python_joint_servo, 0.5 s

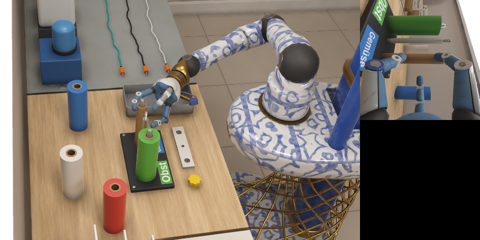R joints 99 107 67 124 -13 27 -76, 471 21 114, 55 83 -3, 43 -26 87, 66, tips 0 -41 146, 36 20 146, -36 21 147. Torso joints 457. Base. Camera 597 1152 1212, -14 -70 -70, -99 9 11
arm.servo_j([1.731, 1.862, 1.169, 2.162, -0.233, 0.474, -1.325])
arm.gripper.move(0.066)
arm.move_thumb(0.000, -0.041, 0.146)
arm.move_index(0.036, 0.020, 0.146)
arm.move_middle(-0.036, 0.021, 0.147)
torso.move(0.457)
base.move(0.000, 0.000, 0.000)

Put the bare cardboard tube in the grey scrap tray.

arm.servo_j([1.661, 1.914, 1.181, 2.148, -0.240, 0.420, -1.339])
arm.gripper.move(0.067)
arm.move_thumb(0.000, -0.042, 0.146)
arm.move_index(0.035, 0.020, 0.146)
